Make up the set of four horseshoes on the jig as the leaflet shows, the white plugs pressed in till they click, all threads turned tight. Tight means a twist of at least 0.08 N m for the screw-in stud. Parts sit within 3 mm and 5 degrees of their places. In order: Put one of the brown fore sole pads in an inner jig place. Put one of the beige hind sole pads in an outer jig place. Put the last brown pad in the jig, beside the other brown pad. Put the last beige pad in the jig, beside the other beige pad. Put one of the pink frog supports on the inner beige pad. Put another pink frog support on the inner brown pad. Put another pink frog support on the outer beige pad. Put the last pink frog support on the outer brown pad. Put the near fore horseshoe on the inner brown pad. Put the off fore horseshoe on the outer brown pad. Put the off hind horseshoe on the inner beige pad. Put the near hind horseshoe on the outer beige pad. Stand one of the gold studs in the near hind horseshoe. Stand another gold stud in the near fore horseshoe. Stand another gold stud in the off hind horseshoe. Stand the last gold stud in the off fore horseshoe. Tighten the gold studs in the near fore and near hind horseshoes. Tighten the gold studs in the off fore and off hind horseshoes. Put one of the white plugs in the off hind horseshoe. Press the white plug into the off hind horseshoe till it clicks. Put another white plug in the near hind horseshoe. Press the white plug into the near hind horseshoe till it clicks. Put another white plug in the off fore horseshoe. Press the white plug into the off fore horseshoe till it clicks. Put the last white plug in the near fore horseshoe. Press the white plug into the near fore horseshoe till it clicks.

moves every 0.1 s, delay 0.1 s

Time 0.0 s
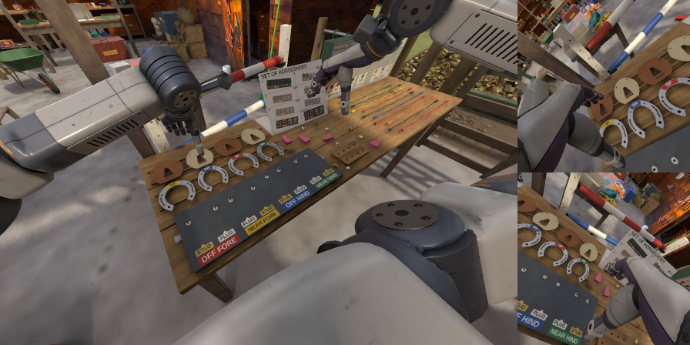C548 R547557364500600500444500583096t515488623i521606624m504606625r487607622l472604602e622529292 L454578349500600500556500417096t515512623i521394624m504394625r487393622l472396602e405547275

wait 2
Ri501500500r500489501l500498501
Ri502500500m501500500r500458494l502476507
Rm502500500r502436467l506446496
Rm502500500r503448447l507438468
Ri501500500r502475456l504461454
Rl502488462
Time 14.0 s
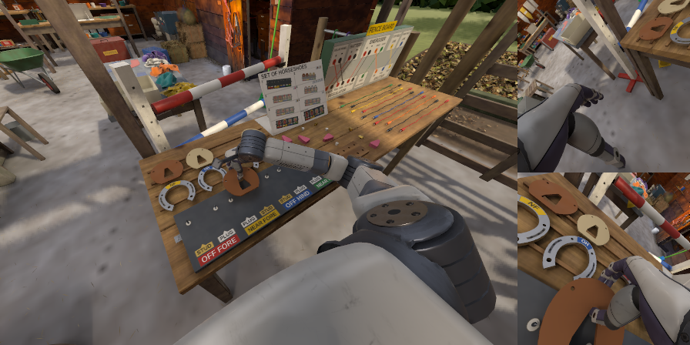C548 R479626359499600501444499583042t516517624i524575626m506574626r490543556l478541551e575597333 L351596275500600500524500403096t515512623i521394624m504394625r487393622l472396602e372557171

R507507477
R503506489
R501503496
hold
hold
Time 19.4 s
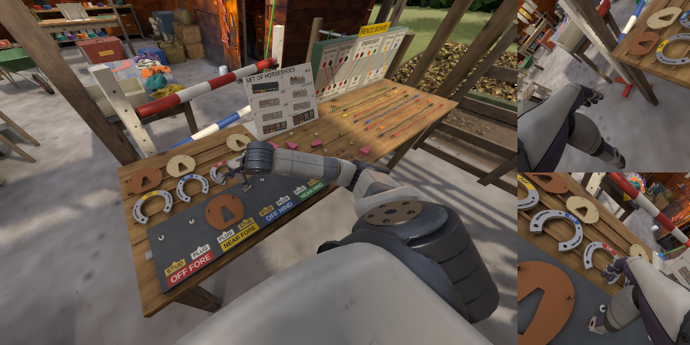C548 R483624347500600500444500583073t515503624i524591625m506592626r490540566l478539559e575598329 L351596275500600500524500403096t515512623i521394624m504394625r487393622l472396602e370557169

B501433501
B500434501
B500438501
B500444501
B500452501
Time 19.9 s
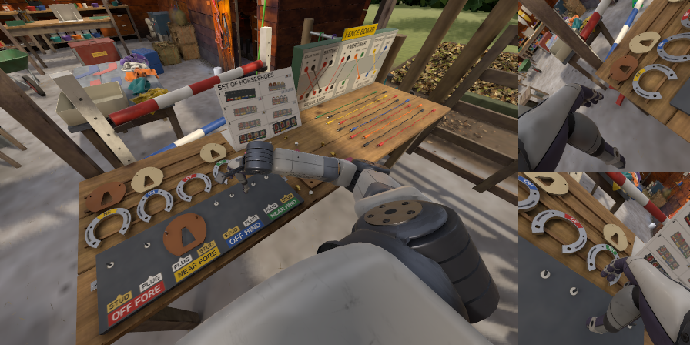C548 R483625347499600500444500583073t515503624i524591625m506592626r490540566l478539559e575598329 L351596275499600500524500403096t515512623i521394624m504394625r487393622l472396602e369557169

B500462500
B500473500
B500484500
hold
hold
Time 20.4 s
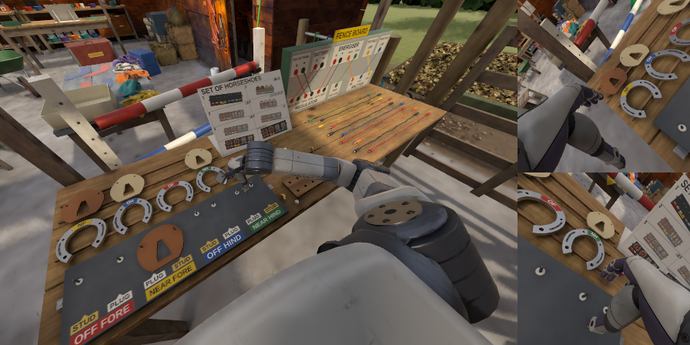C548 R483625347499600500444500583073t515503624i524591625m506592626r490540566l478539559e577598330 L351596275499600500524500403096t515512623i521394624m504394625r487393622l472396602e371557171

hold
hold
hold
hold
hold
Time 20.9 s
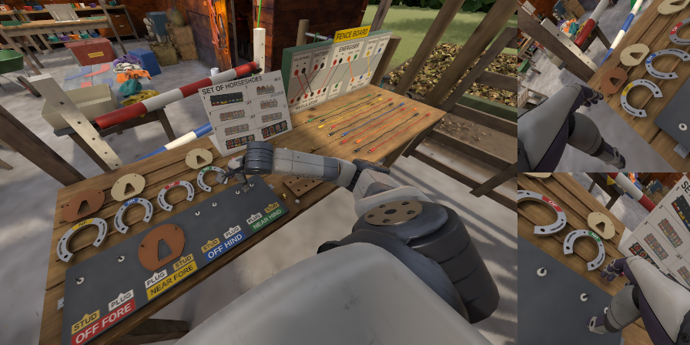C548 R483625347500600500444500583073t515503624i524591625m506592626r490540566l478539559e578598331 L351596275500600500524500403096t515512623i521394624m504394625r487393622l472396602e372557171

hold
R492496500
R484493502
R470492506
R458494511
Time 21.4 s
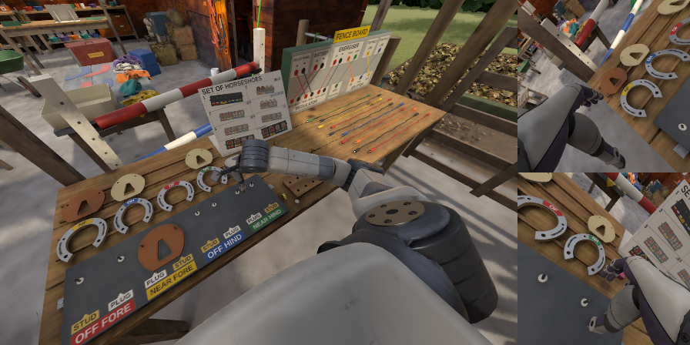C548 R479623348499600500444500583073t515503624i524591625m506592626r490540566l478539559e574599332 L351596275500600500524500403096t515512623i521394624m504394625r487393622l472396602e372557171

R447495519
R443497528
R444500537
R447502543
R452504549e454488507
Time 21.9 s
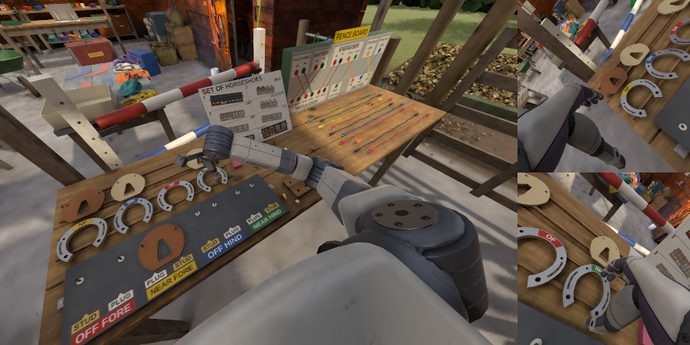C548 R454621360500600500444500583073t515503624i524591625m506592626r490540566l478539559e550601337 L351596275500600500524500403096t515512623i521394624m504394625r487393622l472396602e372557171

R456505553e456484506
R461506556e458482505
R464508557
R469511557
R472513555
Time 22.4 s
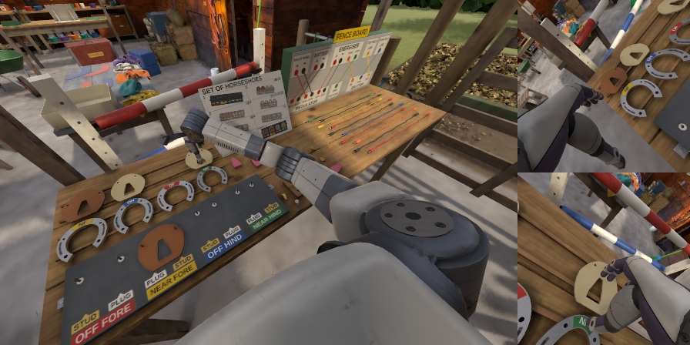C548 R432625388500600499443501582073t515503624i524591625m506592626r490540566l478539559e523591339 L351596275500600500524500403096t515512623i521394624m504394625r487393622l472396602e372557171

R478514548501501500500
R483515538
R491514524
R496513514
hold
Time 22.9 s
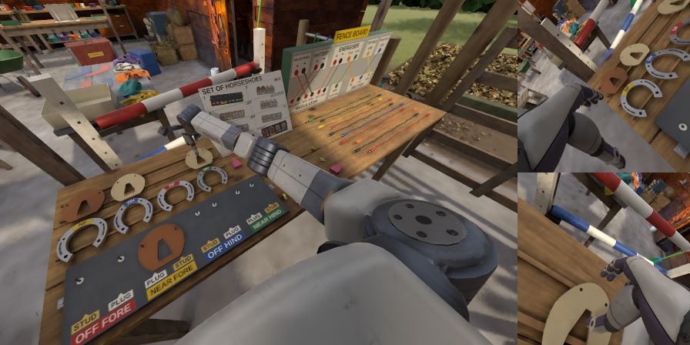C548 R425631404501600499444501583073t515503624i524591625m506592626r490540566l478539559e507583337 L351596275500600500524500403096t515512623i521394624m504394625r487393622l472396602e373557171

hold
R500501501
hold
hold
hold
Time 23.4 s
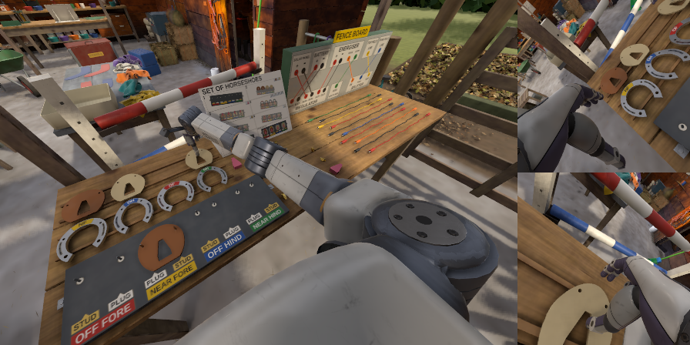C548 R425632405500600500444500583073t515503624i524591625m506592626r490540566l478539559e506583336 L351596275500600500524500403096t515512623i521394624m504394625r487393622l472396602e372557171

R500507500
R501513501500500501500
R500516501
R500513501t500506500i500495500m500495500
R500508500
R501504500i500495500m500495500
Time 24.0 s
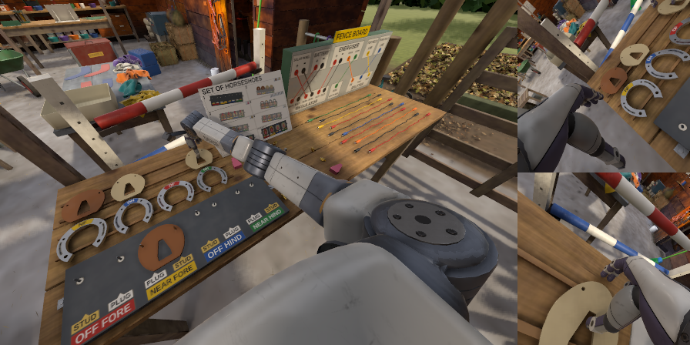C548 R425637405500600500444500583072t515504624i524590625m506591626r490540566l478539559e505584335 L351596275500600500524500403096t515512623i521394624m504394625r487393622l472396602e372557171

Rt500505500i500495500m500495500
Rt500505500i500495500m500495500
Ri500495500m500495500
Rt500504500i500495500m500495500
Rt500504500i500495500m500495500
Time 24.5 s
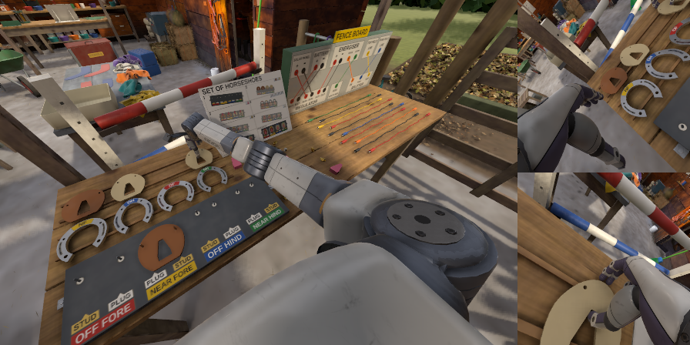C548 R425638405500600500444499583055t515512624i524582625m506583626r490540566l478539559e505584335 L351596275500600500524500403096t515512623i521394624m504394625r487393622l472396602e372557171

Rt500504500i500495500m500494500
Rt500499500i499500500m500494500
Rt500501500i500499500m500499499
Rt500508500i500497500m500498499l501500499
Rt501516498i500493499m500495498r500500497l501500497
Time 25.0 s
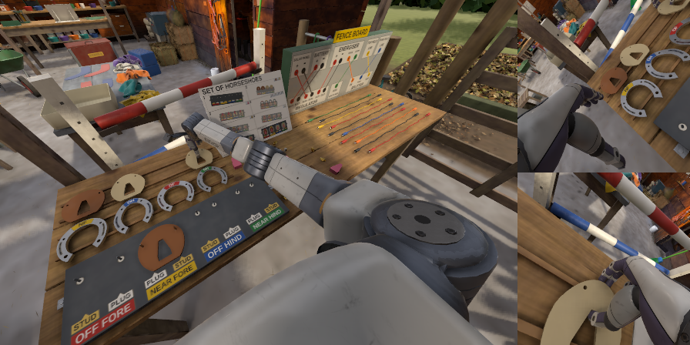C548 R425638405500600500444499583050t515512624i524578625m506577626r490540566l478539559e505584335 L351596275500600500524500403096t515512623i521394624m504394625r487393622l472396602e372557171

Rt501519497i499492499m500492498
R499499500i499491499r500500497
R499494500t501518497i499490499m500490498r500500497l500500498
R500487499l500500498
R504480493r500500497l500501498
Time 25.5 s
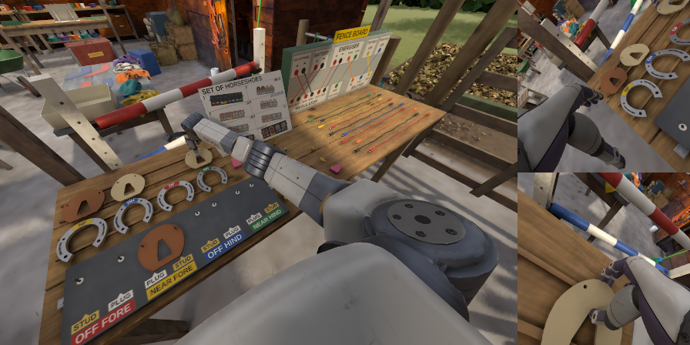C548 R425636405500600500444499583046t515515624i524577626m506577625r490540561l479540555e505584335 L351596275500600500524500403096t515512623i521394624m504394625r487393622l472396602e372557171

R508477485r500500497l501501498
R515479471499500500500e538516511
R521481461r500501498l500501498
R528486451
R532487447
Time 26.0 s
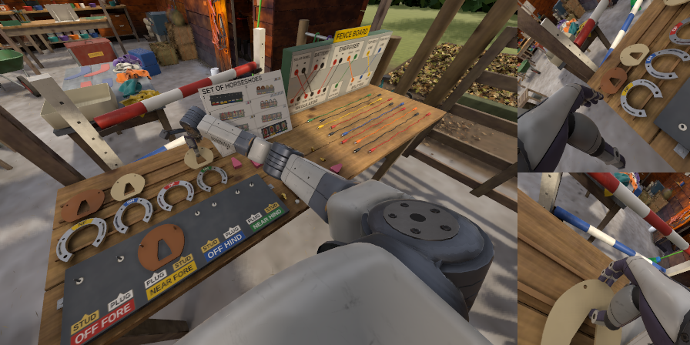C548 R432626391499600500444499583046t515515624i524577626m506577625r490540558l479541552e523592339 L351596275500600500524500403096t515512623i521394624m504394625r487393622l472396602e372557171

R537490445r500501499l500501498
R540492446e547515498
R544495449e547512497
R547496452r499501499e548509495
R551499457e550508493
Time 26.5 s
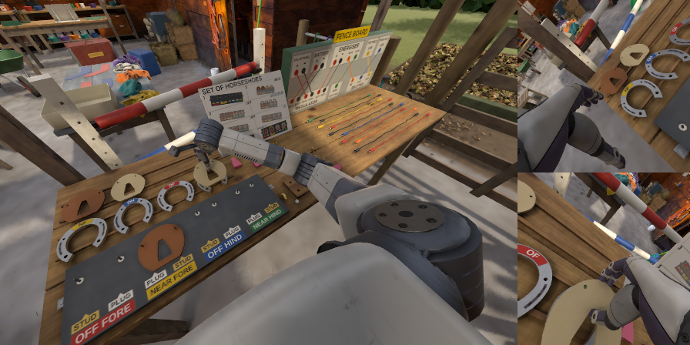C548 R452623366499600500444499583046t515515624i524577626m506577625r490542557l478542551e546600338 L351596275500600500524500403096t515512623i521394624m504394625r487393622l472396602e372557171

R555500462e554504491
R558503470e558499490
R558505477e560493488
R551509486
R541511492
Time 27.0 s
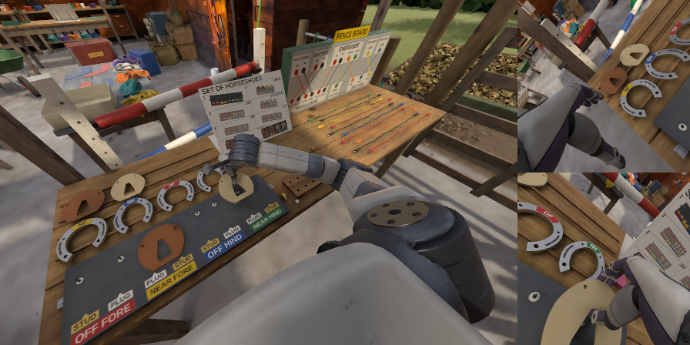C548 R476624352499600500444499583046t515515624i524577626m506577625r490542556l478542551e568600334 L351596275500600500524500403096t515512623i521394624m504394625r487393622l472396602e372557171

R528511497
R516511499
R507508500
hold
hold
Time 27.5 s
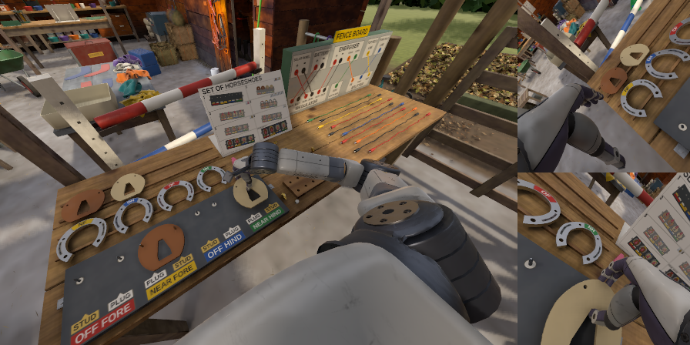C548 R487628351499600500444500583046t515515624i524577626m506577625r490542556l478542551e583596329 L351596275500600500524500403096t515512623i521394624m504394625r487393622l472396602e372557171

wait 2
R501499499500501501500
R501500499
R501503499500501501500
R500505500
R500506500
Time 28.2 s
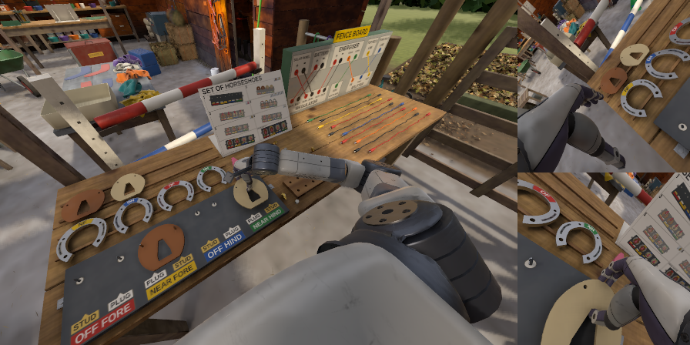C548 R487629351498600499445499583046t515515624i524577626m506577625r490542556l478542551e584596329 L351596275500600500524500403096t515512623i521394624m504394625r487393622l472396602e372557171

R500506500
R500507500
R500507500
R500506500
R500506500
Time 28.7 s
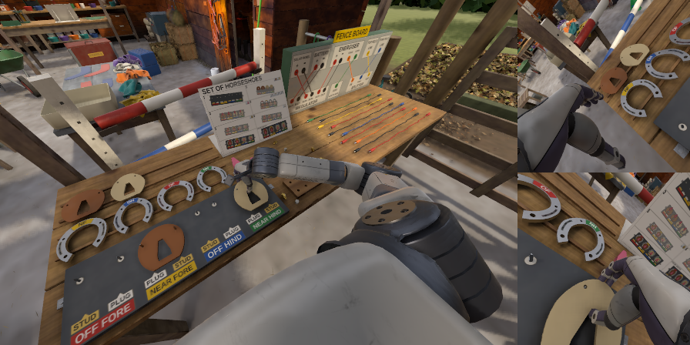C548 R487632351498600499445500584046t515515624i524577626m506577625r490542556l478542551e584597328 L351596275500600500524500403096t515512623i521394624m504394625r487393622l472396602e372557171

R500506500
R500506500
R500506500
hold
R500500500
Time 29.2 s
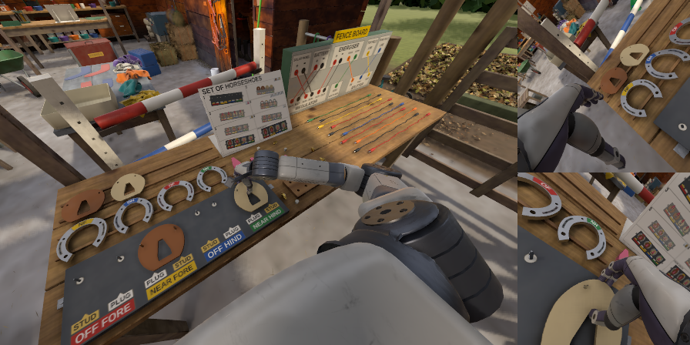C548 R487634351498600500445499584046t515515624i524577626m506577625r490542556l478542551e584598327 L351596275500600500524500403096t515512623i521394624m504394625r487393622l472396602e372557172

hold
hold
hold
hold
Rt502518497i498490498m500492498r500501499
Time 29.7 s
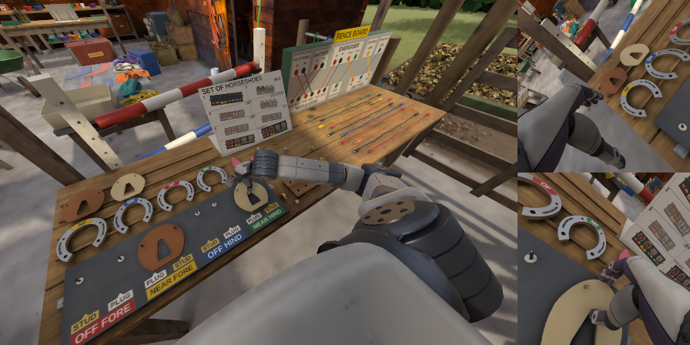C548 R487634351498600500445499584046t515515624i524577626m506577625r490542556l478542551e584598327 L351596275500600500524500403096t515512623i521394624m504394625r487393622l472396602e372557171

hold
Li501500500r500505501
Lm501500500r500528499l501515506
Li502500500m502500500r501560477l505546502
Lr502559452l507563478
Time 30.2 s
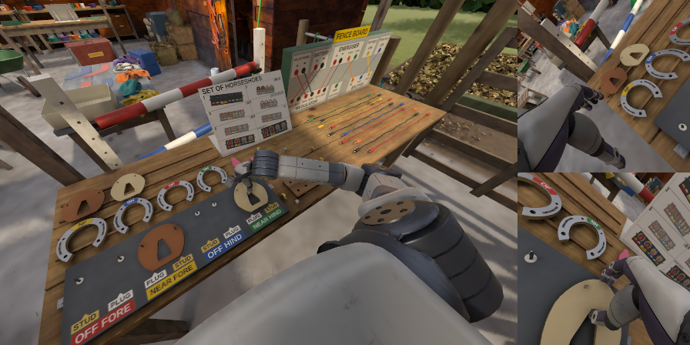C548 R487634351498600500445499584046t515515624i523577625m506576625r490543556l478542550e584598327 L351596275500600500524500403096t515512623i522394624m504394625r487411622l472404606e372557171

Lr504535447l506548454
Lr503508466l504520458
Lr500500488l501502479
Ll500499493
Rt501511498i499494499m500495499 L499500503500499500500t500491501i501513501m500509500r500500499l500499496
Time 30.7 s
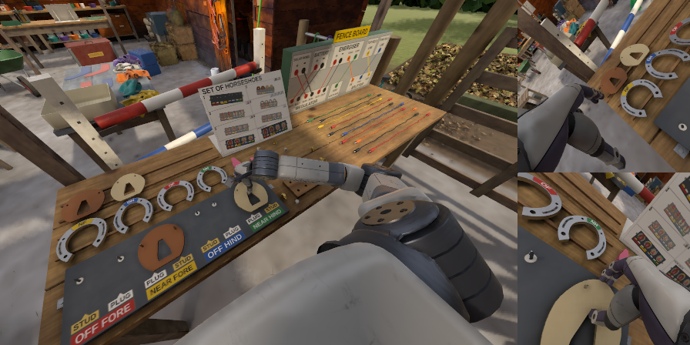C548 R487634351498600500445499584046t515515624i523577625m506576625r490543556l478542550e584598327 L351596275500600500524500403096t515512623i523394624m506394625r490460567l478462562e372557171

Rt500502500i500499500m500499500 L497499511500497500500t500488501i501514501m500512500r500500499
Rt500498500i500502500m500502500 L495501522500494500500t500487501m500512500
Rt500497500i500504500m500504500 L491507536500493500500t500495500m500505500
Rt500493500i500508500m500509500r500499501l500499501 L488515549500492500500t500497500i500501500
Rt500492500i500509500m500511500r500499502l501497503 L486522559500492500500t500490501i499505501m500505500r500500498l501500499
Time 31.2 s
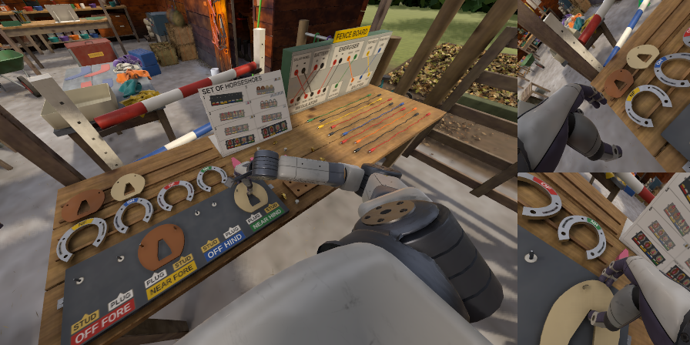C548 R487634351498600500445499584055t515511624i523581625m506581625r490543556l478542550e584598327 L348598288500600500532500405077t515499624i524409625m506406625r490460566l478461559e368561184

R500497500t500495500i500506500m500507500r500500505l500499504 L485526563500492500500t500497500i500502500m500501500r499500500l501500500
R500489500r500499504l501498504 L484529564500493501500t500501500i500499500m500502500r500500501e498516564
R502479502500499500500r500499507l500499505 L484530564500493501500r500500501e503514566
R507468508500496500500l500500503 L484532563500493501500e508512567
R515461517500493500500r500499505l500500503 L485534562500493501500t500501500
